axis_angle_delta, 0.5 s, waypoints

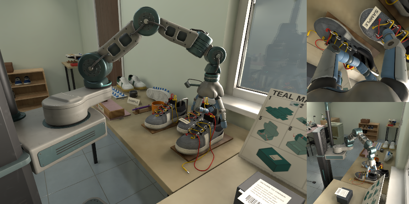R 486 -372 127, 0 0 -100, 88 -48 0, 0, tips 0 -7 127, 97 0 156, 0 7 127, -96 0 156. Base. Camera -229 -583 456, 77 54 -35, 58 -82 0

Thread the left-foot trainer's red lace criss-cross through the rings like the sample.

position: 0.0 0.0 -0.3; rotation: -0.23 -0.73 -0.65 0.2; thumb: 0.0 0.0 0.1; index: -0.1 0.0 0.0; middle: 0.0 0.0 0.1; ring: -0.1 0.0 0.0
